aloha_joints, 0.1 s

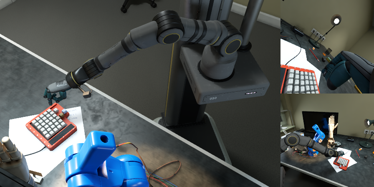R joints 76 58 -19 76 149 19 -130, 102 -664 876, 12 -43 -90, -1 -90 43, 0, tips 18 37 68, 14 40 105, 5 37 63. Torso joints 541. Camera 839 -455 1753, -63 11 -77, 17 98 0
[1.331, 1.010, -0.336, 1.326, 2.609, 0.335, -2.276, 0.00, 0.018, 0.037, 0.068, 0.014, 0.040, 0.105, 0.005, 0.037, 0.063, 0.541]

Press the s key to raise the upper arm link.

[1.324, 1.208, -0.408, 1.109, 2.720, 0.299, -2.361, 0.00, 0.019, 0.038, 0.068, 0.014, 0.041, 0.104, 0.005, 0.037, 0.063, 0.541]
